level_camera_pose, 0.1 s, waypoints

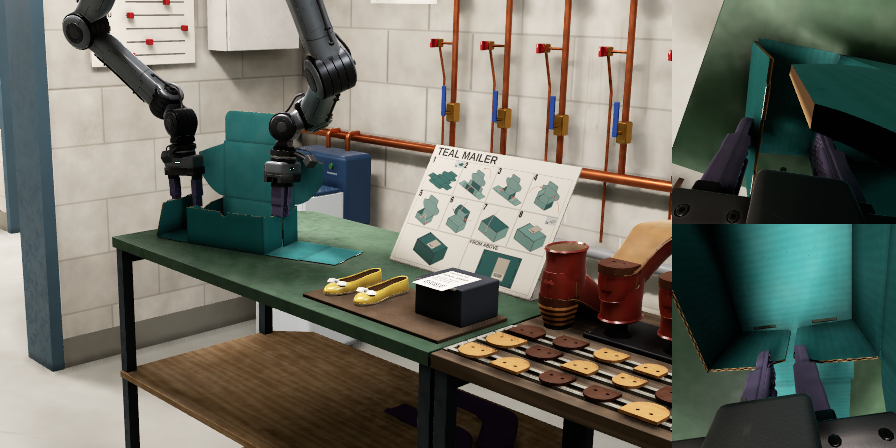R -133 510 2336, -6 99 -11, 48 12 87, 21. L -384 518 2483, 6 100 -3, 87 -6 -49, 57. Base. Camera 1405, 0 23 97, 100 -1 0
R467627834494599489548512587021 L404630871506600497587494451057 B500500500

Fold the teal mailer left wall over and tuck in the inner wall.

R467629833494599490548511587023 L394621876507600495587492451057
